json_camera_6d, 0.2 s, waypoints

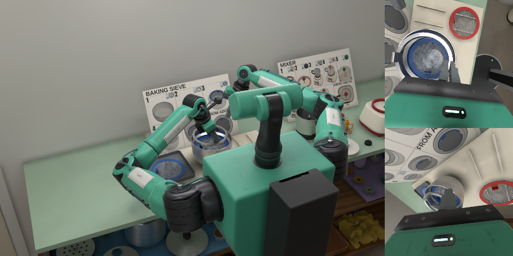R 159 -59 2056, -36 84 40, 93 32 15, 0. L 97 41 1927, 43 64 64, 38 52 -77, 4. Base. Camera 1314, -2 -82 -57
{"right": {"position": [0.159, -0.059, 2.056], "rotation": [0.002, -0.430, 0.903, 0.934, 0.324, 0.153], "gripper": 0.000}, "left": {"position": [0.097, 0.041, 1.927], "rotation": [0.819, -0.573, 0.019, 0.378, 0.515, -0.769], "gripper": 0.004}, "base": [0.000, 0.000, 0.000]}

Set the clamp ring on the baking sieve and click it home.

{"right": {"position": [0.162, -0.061, 2.058], "rotation": [0.008, -0.421, 0.907, 0.930, 0.337, 0.148], "gripper": 0.000}, "left": {"position": [0.105, 0.039, 1.931], "rotation": [0.817, -0.576, 0.016, 0.380, 0.518, -0.767], "gripper": 0.000}, "base": [0.000, 0.000, 0.000]}
